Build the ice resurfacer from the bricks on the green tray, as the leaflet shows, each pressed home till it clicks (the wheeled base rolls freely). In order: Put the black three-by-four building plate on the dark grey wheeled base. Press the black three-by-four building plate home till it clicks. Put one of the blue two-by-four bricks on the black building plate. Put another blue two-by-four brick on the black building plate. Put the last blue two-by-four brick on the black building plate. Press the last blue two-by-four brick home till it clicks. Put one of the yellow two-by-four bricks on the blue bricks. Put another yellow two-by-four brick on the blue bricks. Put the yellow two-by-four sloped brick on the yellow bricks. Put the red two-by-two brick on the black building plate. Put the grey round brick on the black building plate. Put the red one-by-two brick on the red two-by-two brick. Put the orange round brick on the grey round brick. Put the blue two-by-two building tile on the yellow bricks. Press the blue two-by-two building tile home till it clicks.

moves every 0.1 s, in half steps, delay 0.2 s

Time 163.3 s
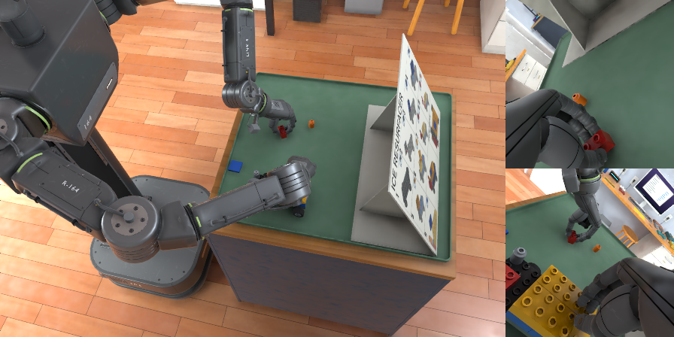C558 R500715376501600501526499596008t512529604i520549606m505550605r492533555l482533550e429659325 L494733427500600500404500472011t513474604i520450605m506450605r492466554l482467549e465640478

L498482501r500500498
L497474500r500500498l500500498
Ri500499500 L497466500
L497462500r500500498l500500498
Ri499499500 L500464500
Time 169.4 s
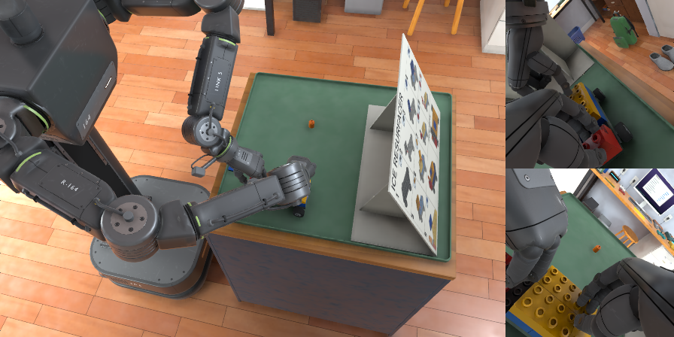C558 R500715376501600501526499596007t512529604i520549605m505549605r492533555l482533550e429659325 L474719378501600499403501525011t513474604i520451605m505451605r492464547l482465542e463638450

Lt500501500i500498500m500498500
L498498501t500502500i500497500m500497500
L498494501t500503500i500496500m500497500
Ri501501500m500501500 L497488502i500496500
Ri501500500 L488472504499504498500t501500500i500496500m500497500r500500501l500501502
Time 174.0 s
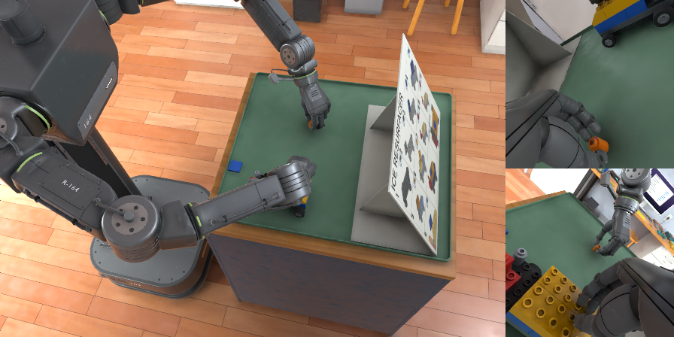C558 R500716376501600501526499596008t512529604i520550605m505550605r492533555l482533550e429659325 L515732432500600500454500589015t513475604i520446605m505448605r492466555l482467550e458655500

Lt500501500i500504500m501500500
L497498500i500505500m500499500
hold
L497496500t501492499i499501500m500504499
Rm500501501 L497492500t501487497i499501499m500506498r500500498l501500498
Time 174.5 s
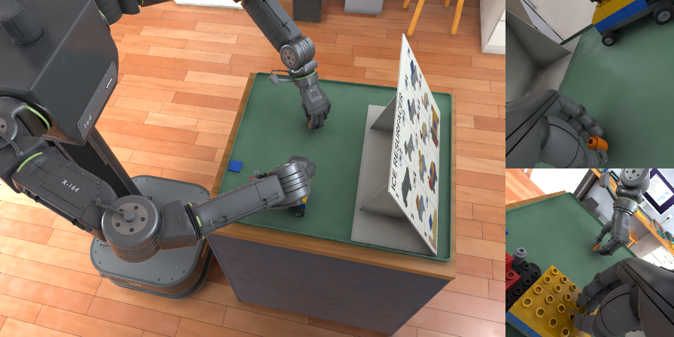C558 R500715376501600501526499596008t512529604i520550605m506550605r492533555l482533550e429659325 L515733432500600500453500589012t512475605i521452606m505450606r492466555l482467550e458655500

Rm499501501 L497486500t501492498i499500499m500504499
L497478500t500493498i499503498r500500497
L497470500t500492498i499504498m499505498l500500498
L497462500r500500498e501476502
L497460500i499504499r500500498l500500498
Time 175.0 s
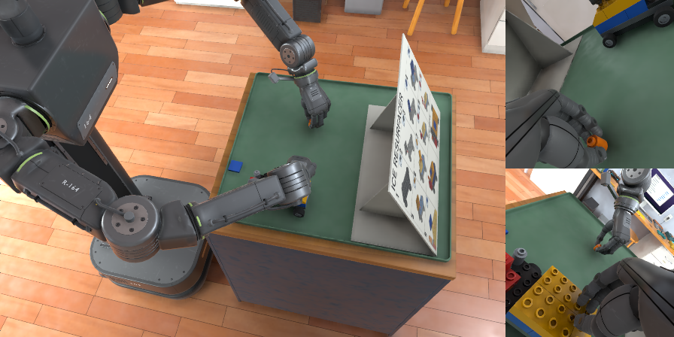C558 R500715376501600501526499596008t512529604i520550605m505550605r492533555l482533550e429659325 L515731432500600500453500588010t513473604i520451605m506450606r492466553l482467548e458654501

L497464500t500491497r500500498l501499498
L497474500r500500498
Lr500500498l500499498
Rm501501501
hold
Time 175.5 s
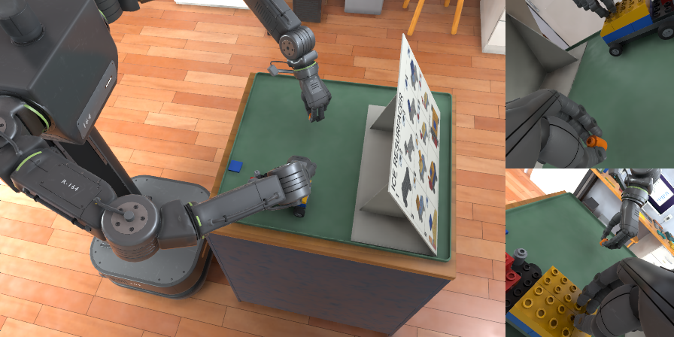C558 R500715376501600501526499596008t512529604i520550605m505550605r492533555l482533550e429658325 L515724432500600500453500588009t513472604i520451605m505451606r492466550l483466545e457650502

Li499505498m500506497r500499499l500499499
Lt500491497
Lt500490497r500499499
hold
L492488493500498500500
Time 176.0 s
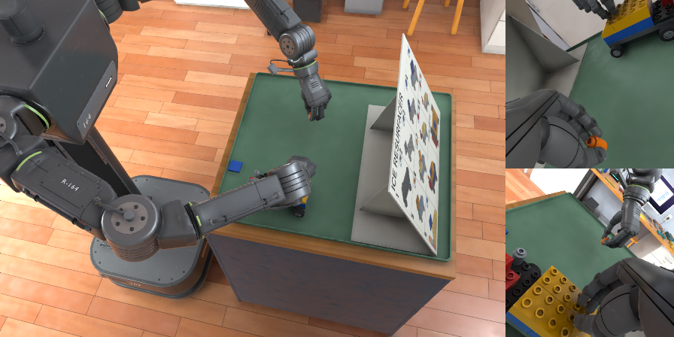C558 R500715376501600501526499596008t512529604i520550605m506550605r492533555l482533550e429658325 L515724432500600500453500589009t513473604i520452605m505451605r492465548l482465543e457650502

L482470481499494498500r499499499
L467450462499488498500
Rm500501501 L450434440500482500500t500489497
L435428424500478500500t500488496
L424430410502474499500
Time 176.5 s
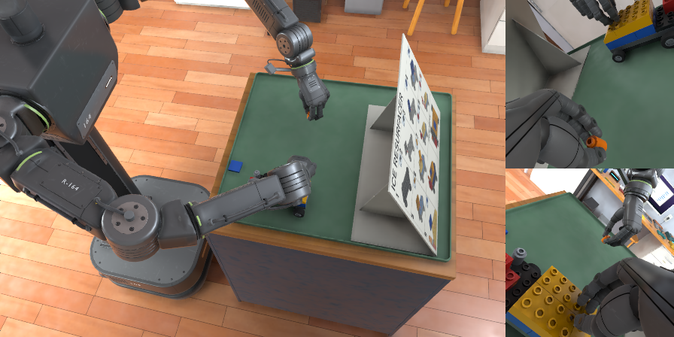C558 R500715376501600501526499596008t512529604i520550605m506549605r492533555l482533550e429658325 L512719429500600500450500587009t513473604i520452605m505451605r491464547l482465543e458644502

Rm499502500 L416438400499472498500m500506497e514444450
L413450396499472498500
L410462393499472498500
L408474389499472498500
L409490391499472498500
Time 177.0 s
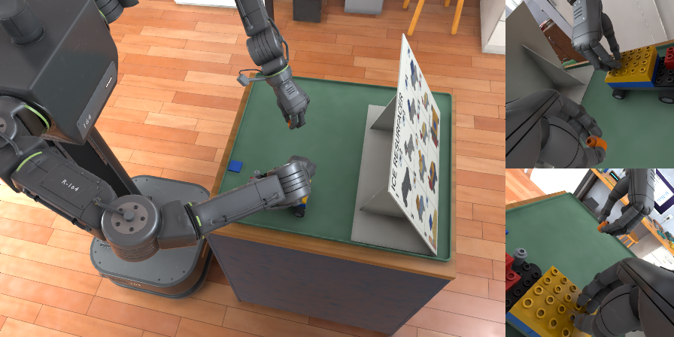C558 R500715376501600501526499596008t512529604i520550605m505550605r492533555l482533550e429659325 L496707411501600501436500577009t512472604i520451605m505451605r491464547l482465543e460634494

L411508394499474498500e528512394
Rm501500501 L425530411497478500500
L448548437497482500500
L469556464500488500500
L485552484
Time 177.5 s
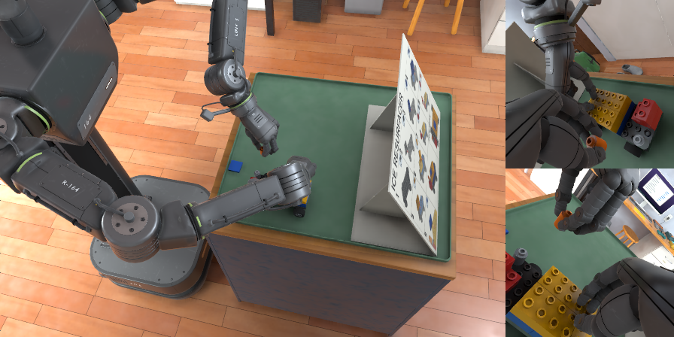C558 R500715375501600501526499596008t512529604i520550605m505550605r492533555l482533550e429659325 L479707391502600501423501564009t512472604i520451605m505451605r491464547l482465543e465637475

L493538495
L494522499
hold
hold
L498500501
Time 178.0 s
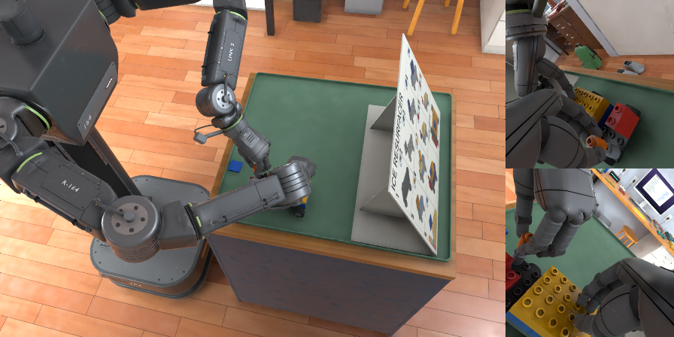C558 R500715376501600501526499596008t512529604i520550605m506550606r492533555l482533550e429659325 L477716387502600501421501561009t512472604i520451605m505451605r491464547l482465543e466642471

hold
hold
Rm500499500
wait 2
L501500502
hold
Rm500501500
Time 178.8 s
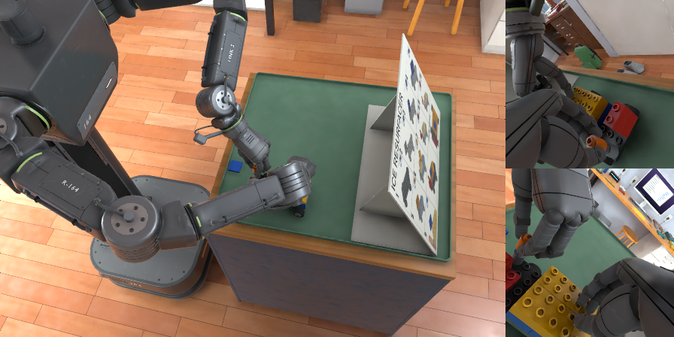C558 R500715376501600501526499596008t512529604i520550605m506549605r492533555l482533550e429659325 L477716388502600501421501561009t512472604i520451605m505451605r491464547l482465543e466642471

hold
hold
L497500500
Rm499500500 L496504501500500497500
L496506501
L497506500
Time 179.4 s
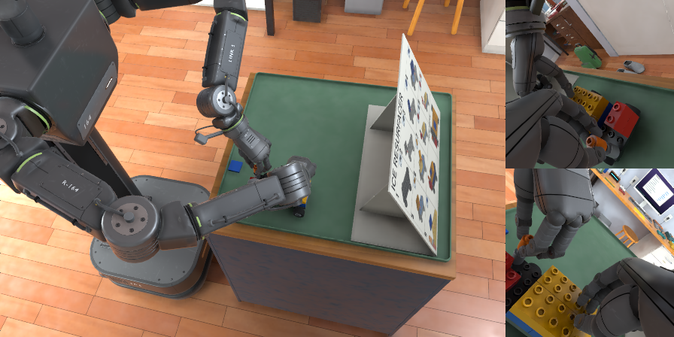C558 R500715376501600501526499596008t512529604i520550605m505550605r492533555l482533550e429659325 L477716388502600501421501561009t512472604i520451605m505451605r491464547l482465543e466642471

L497508500
Ri499499500m500501500 L497510500
L498512501e501502494
Rm501500501 L498514501
Rm501500500 L498516501
